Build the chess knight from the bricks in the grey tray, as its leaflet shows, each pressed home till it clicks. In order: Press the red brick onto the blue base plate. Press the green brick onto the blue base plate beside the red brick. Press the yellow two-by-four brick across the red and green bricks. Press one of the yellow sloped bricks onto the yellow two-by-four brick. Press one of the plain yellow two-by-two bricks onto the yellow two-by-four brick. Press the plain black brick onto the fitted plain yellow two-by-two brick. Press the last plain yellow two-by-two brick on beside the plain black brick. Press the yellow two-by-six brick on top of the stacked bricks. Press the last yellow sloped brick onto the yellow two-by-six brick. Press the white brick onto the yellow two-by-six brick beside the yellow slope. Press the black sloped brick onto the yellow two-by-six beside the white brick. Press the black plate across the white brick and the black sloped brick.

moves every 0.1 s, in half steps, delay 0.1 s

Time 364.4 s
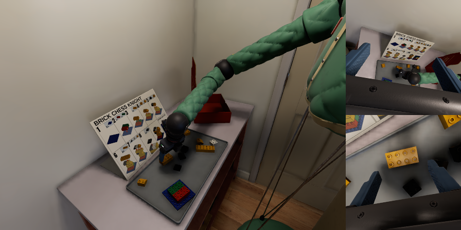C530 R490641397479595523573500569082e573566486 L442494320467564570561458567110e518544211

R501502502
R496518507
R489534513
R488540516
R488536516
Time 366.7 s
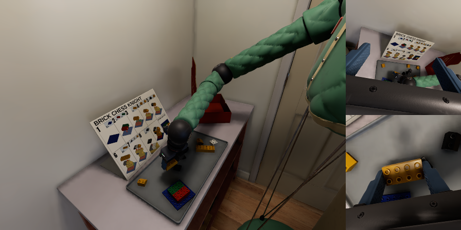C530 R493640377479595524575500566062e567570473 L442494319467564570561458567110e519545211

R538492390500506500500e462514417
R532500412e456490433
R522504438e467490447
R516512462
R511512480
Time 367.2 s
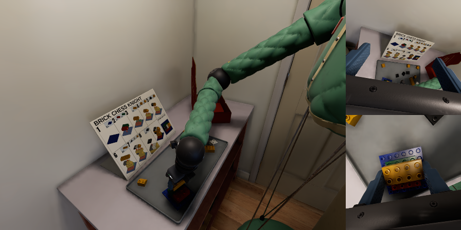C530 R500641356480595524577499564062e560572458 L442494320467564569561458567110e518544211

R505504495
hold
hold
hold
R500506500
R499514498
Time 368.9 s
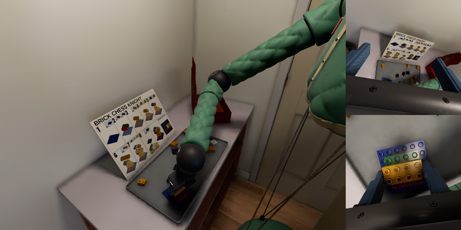C530 R500644355481595524577499564062e560573457 L442494320467564569561458567110e518544211

R504500499
hold
R502500501
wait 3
R501500502
hold
R502500501
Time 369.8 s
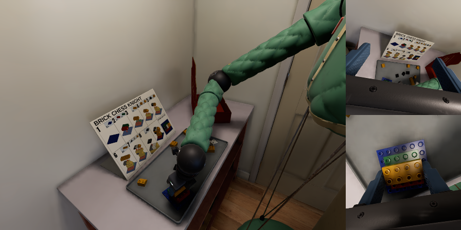C530 R500645355480595524577500564062e560573456 L442494320467564569561458567110e518544211

R502502501
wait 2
R502510501
R502516501
R502522501
R502524501
R501524502500500500500
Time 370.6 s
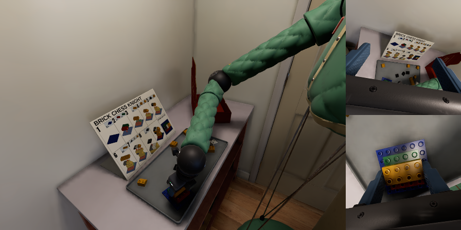C530 R500645355480595524577500564062e560573456 L442494320467564569561458567110e518544211

hold
hold
R502526501
R502522501
R503512503
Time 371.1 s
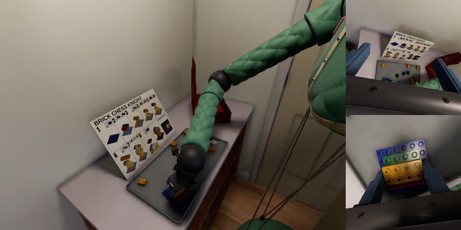C530 R500645355480595524577500564062e560573456 L442494320467564569561458567110e518544211

R503502503500500500510
R505500503
hold
hold
R504490501
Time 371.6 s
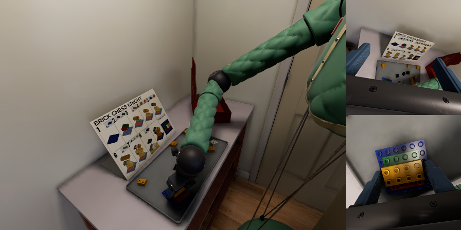C530 R500646355480595524577500563072e560573456 L441494320467564569561458568110e518544211

R502468501e495496495
R497444505498504499500e492488500
R474438518490518493500e496490507
R448440529480534487471e504500507
R437460534469548484500
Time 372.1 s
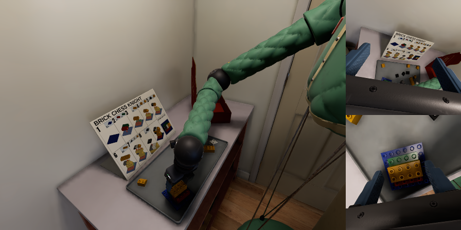C530 R496635357486597521583500556072e560572459 L442494320467564570561458567110e518544211

R434476533462556484500
R431490534457560487500
R428496533456560491500
R428504531458558497500e534544486
R427512529461556501500
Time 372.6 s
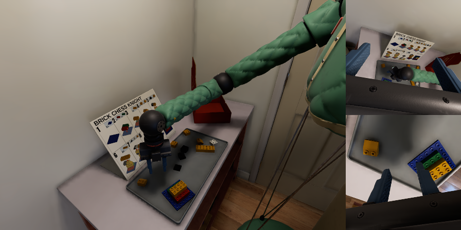C530 R476631366501599486600500507043e569581461 L442494320467564569561458568110e518544211

R436526524469542502500
R445534519478528504500
R469530507489516505500
R490522501
R499510498
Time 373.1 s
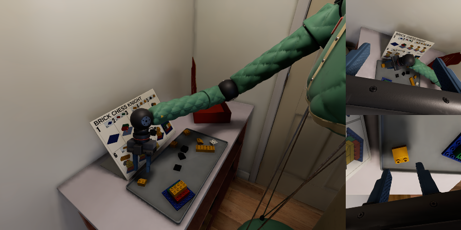C530 R462638371493594467597499477043e574587458 L442494320467564569561458568110e519544211

hold
hold
hold
R501520498500502500500
R502542493
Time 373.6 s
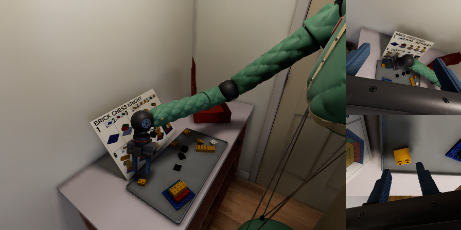C530 R462640371492594467597500477043e574587457 L442494320467564569561458567110e518544211

R501550489500502500500e499516465
R500544492e497514466
R500530494e494506472
R503516497501500502460
R504508499501500502460
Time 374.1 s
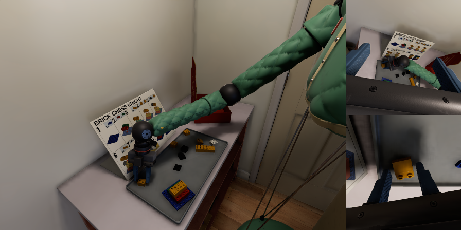C530 R462651368492594467597500476043e575590453 L442494320467564569561458567110e518544211

R502502501500500500460
R502498501500500500461
hold
hold
hold
hold
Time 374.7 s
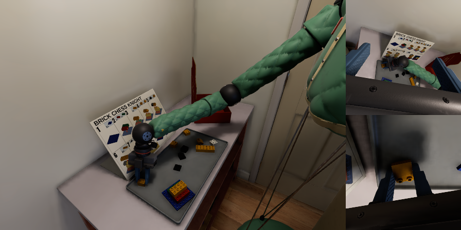C530 R462652368491594467597500476030e575591453 L442494320467564569561458567110e518544211

hold
R508472500
R522446496500504500500
R550434486500518500500
R583438477500534500500e546530516
R602450471500548500500e566548506
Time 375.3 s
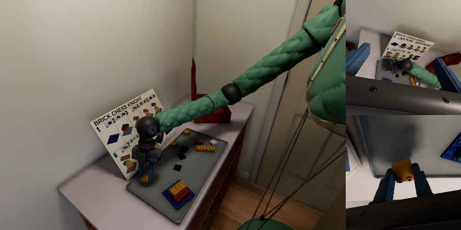C530 R472640366487594469593501463030e581593458 L442494320467564570561458567110e518544211

R607462468498556501500e573556494
R605478468500556500500e572556484
R600488472499552498500e568552475
R587498476499538498500e558542476
R564506482500520500500
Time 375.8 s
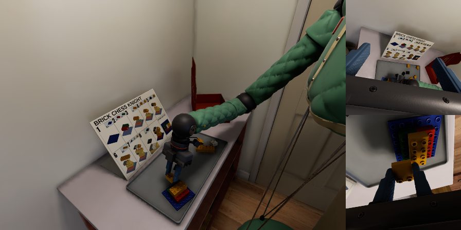C530 R498635358474594477566500425030e602608456 L442494320467564570561458567110e518544211

R537510492500508500500
R522510496
R508504498
R504500499500500500500
hold
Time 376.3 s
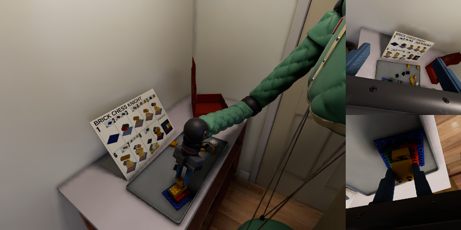C530 R503638357474594478564500423030e606610456 L442494320467564569561458568110e518544211

hold
R502504499
R502510499
R502510499
R502506501
R502504501
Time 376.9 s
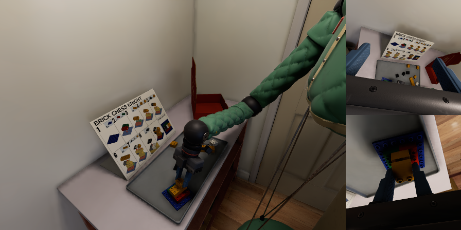C530 R503640356474594478564500423030e606610456 L442494320467564569561458567110e518544211

R502504501
hold
hold
R502508499
R502514499
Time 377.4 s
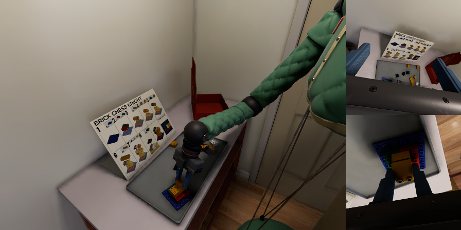C530 R503641356474594478564500423030e607610456 L442494320467564569561458567110e518544211

R502512499
hold
hold
R502504499
R502500499500500500510
hold
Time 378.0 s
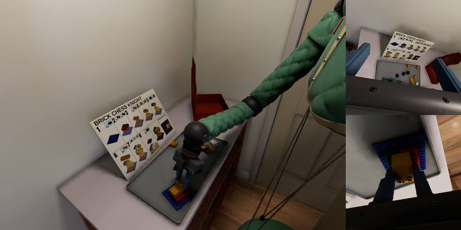C530 R503641356473594479564500423030e606610456 L442494320467564569561458567110e518544211

hold
hold
R504490501
R505472503
R503454510500502500500
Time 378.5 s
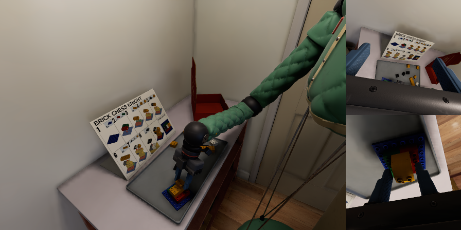C530 R503639356473594479564500423040e606610456 L442494320467564569561458567110e518544211

R499456542500508500500
R495468578500520500509e514496527
R493480608499540498500e534506526
R492488621499560498500e531498537
R494494626501570498500e508472566
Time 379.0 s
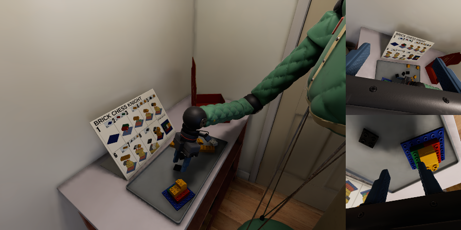C530 R501632378470594487539499408049e612609465 L442494320467564569561458567110e518544211

R493498622502572499500e490452584
R493502622502574499500e482444586
R494504620499574498500e489450572
R494508620499570498500e494456560
R495512616499562498500e496460553
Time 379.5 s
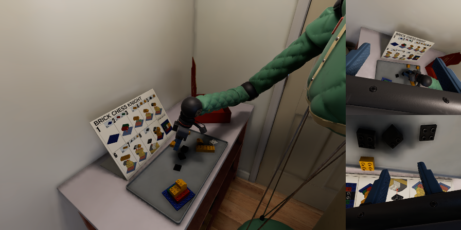C530 R499633411469595508473500404049e612597486 L442494320467564569561458568110e519544211

R496514597499542498500e495462549
R497516571500522500500e498474532
R498516546500510500500
R500512523500504500500
R500506508
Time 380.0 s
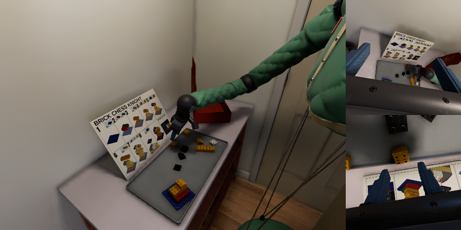C530 R497638428473595514453500412049e615591495 L442494320467564569561458568110e519545211

hold
hold
hold
R499520502
R497544503
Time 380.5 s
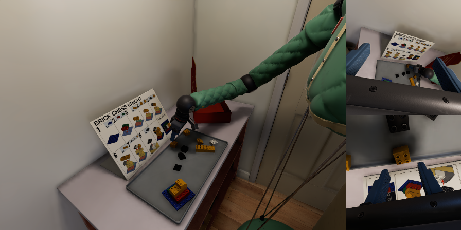C530 R497640428473595514452500412049e615592494 L442494320467564569561458567110e519545211

R497552503
R497542503
R499530502
R501518502500500500460
R502508501500500500460
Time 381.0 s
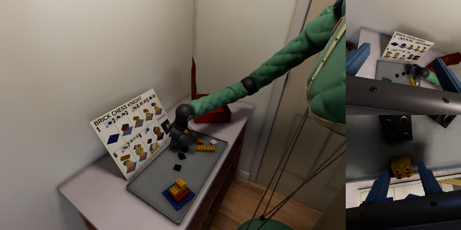C530 R496651429473595514453500412045e616594492 L442494320467564569561458568110e519545211

R502502501500500500460
R502500501500500500490
R502500501500500500490
R502500501500500500490
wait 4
R504474493
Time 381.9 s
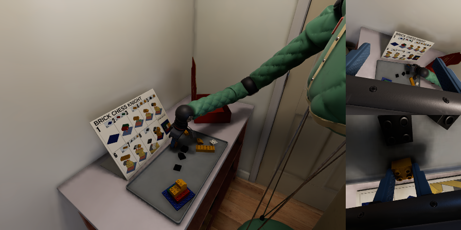C530 R496651429473595515453500412030e615594491 L442494320467564569561458568110e519545211

R504448476500498500500
R502434439500486500500
R502440404500470500500
R502448381500450500500
R501458377500436500500
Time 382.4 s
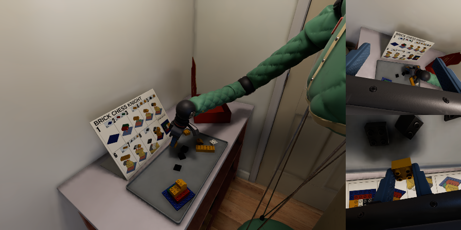C530 R496637410470595509473500404030e607592489 L442494320467564569561458568110e519545211

R502468375500430500500
R504474372498428501500
R505478370498426501500
R506482372498430501500
R505486376500436500500
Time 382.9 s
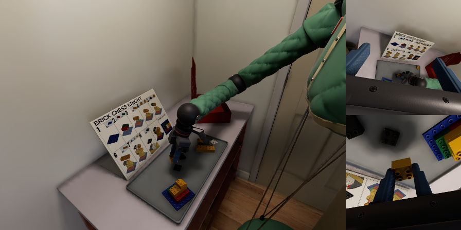C530 R496631375471595489538501407030e589586481 L442494320467564569561458568110e518544211

R505492384499446498500
R506498403498464499500
R506502424498480501500
R505506457
R502506479500498500500
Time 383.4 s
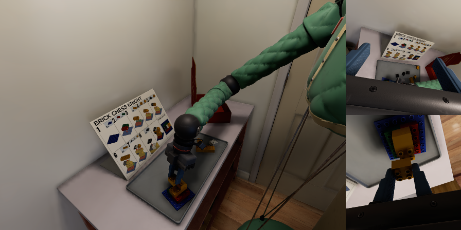C530 R496632352476595481563500422030e578584469 L442494320467564570561458567110e518544211

R502504493
hold
hold
hold
R502506501
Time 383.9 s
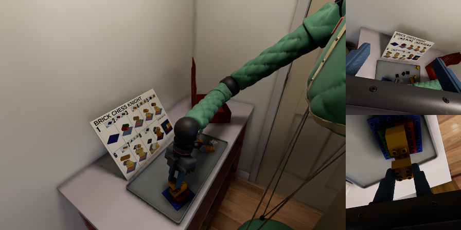C530 R496633351476595481563500423030e577585468 L442494320467564569561458568110e518544211

R504516501
R505520503
R505516503
R505512503
R504508501
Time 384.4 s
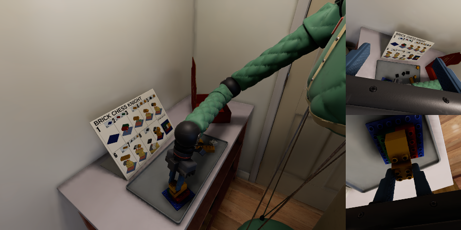C530 R497638351476595481563500423030e579586468 L442494320467564569561458568110e518544211

R504506501
R502504501
R502504501
R502502499
R502502499
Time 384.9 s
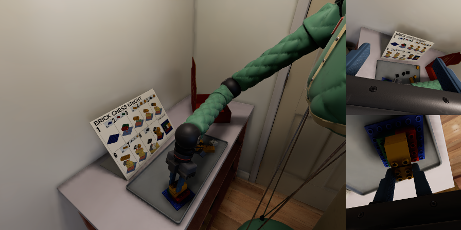C530 R497639351476595481563500423030e579587468 L442494320467564569561458567110e518544211

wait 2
R502504499
R502508499
R502512499
R502510499
hold
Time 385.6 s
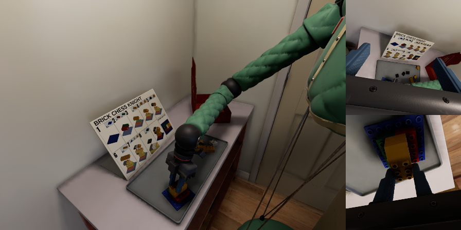C530 R497640351476595481563500423030e580587468 L442494320467564569561458567110e518544211

hold
R502504499
R502500499500500500511
R502498499
hold
hold
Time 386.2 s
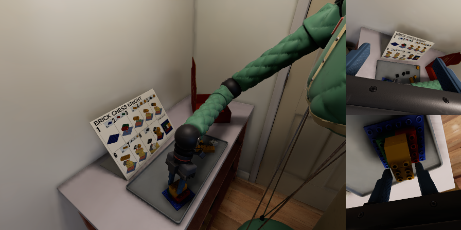C530 R497640351477595481563500423041e580587467 L441494320467564569561458568110e518544211

R504492501
R505476503
R505458511
R510460545500496500500
R518472580500494500509
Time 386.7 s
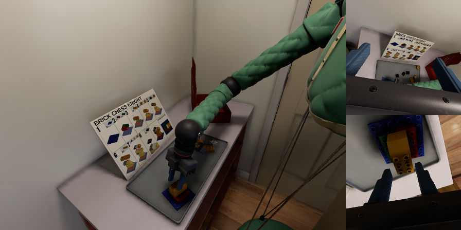C530 R498634355476595480564500423041e580585472 L442494320467564570561458567110e518544211

R524484608500490500500
R529490619500484500500
R530496621500480500500
R529500619502480499500
R528504621501480498500
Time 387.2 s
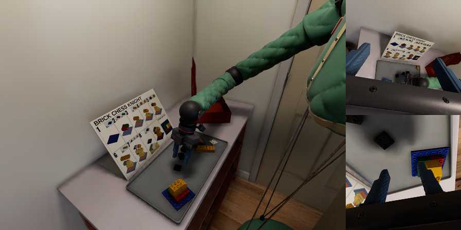C530 R504632386479595478574501433050e594576497 L442494320467564569561458568110e519544211

R528508617499480498500
R525512613500482500500
R525516611502484499500
R520520588502490499500
R517522568500494500500
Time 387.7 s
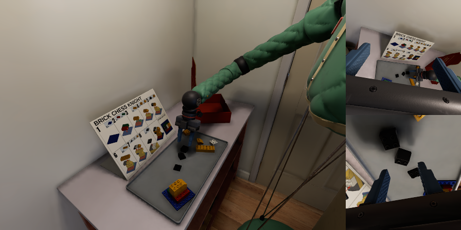C530 R510636415484596476584500445050e610567515 L442494320467564569561458568110e519545211

R510520537
R504514515
R503508503
hold
hold
